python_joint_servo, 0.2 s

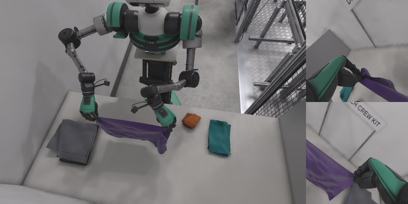R joints 76 65 -79 111 48 -49 49, 557 -217 1131, 25 6 -97, 95 17 25, 0, tips 15 44 124, 22 53 126, 3 48 126, -12 47 122, -28 49 110. L joints 45 8 -33 94 -19 -114 62, 556 162 1133, 11 13 -99, -65 -74 -17, 0, tips 14 -40 125, 22 -51 126, 9 -53 127, -13 -48 121, -28 -49 109. Torso joints 404. Base. Camera 855 219 1950, -47 -16 -87, -20 98 -8
right.servo_j([1.323, 1.131, -1.377, 1.931, 0.837, -0.864, 0.848])
right.gripper.move(0.000)
right.move_thumb(0.015, 0.044, 0.124)
right.move_index(0.022, 0.053, 0.126)
right.move_middle(0.003, 0.048, 0.126)
right.move_ring(-0.012, 0.047, 0.122)
right.move_little(-0.028, 0.049, 0.110)
left.servo_j([0.781, 0.134, -0.567, 1.636, -0.326, -1.983, 1.089])
left.gripper.move(0.000)
left.move_thumb(0.014, -0.040, 0.125)
left.move_index(0.022, -0.051, 0.126)
left.move_middle(0.009, -0.053, 0.127)
left.move_ring(-0.013, -0.048, 0.121)
left.move_little(-0.028, -0.049, 0.109)
torso.move(0.404)
base.move(0.000, 0.000, 0.000)

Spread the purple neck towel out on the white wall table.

right.servo_j([1.322, 1.134, -1.377, 1.929, 0.839, -0.862, 0.845])
right.move_thumb(0.020, 0.080, 0.102)
right.move_index(0.019, 0.028, 0.114)
right.move_middle(0.005, 0.036, 0.119)
right.move_little(-0.028, 0.050, 0.109)
left.servo_j([0.781, 0.139, -0.566, 1.639, -0.326, -1.981, 1.083])
left.move_thumb(0.020, -0.081, 0.102)
left.move_index(0.018, -0.026, 0.113)
left.move_middle(0.005, -0.038, 0.119)
left.move_ring(-0.013, -0.047, 0.121)
left.move_little(-0.027, -0.049, 0.109)
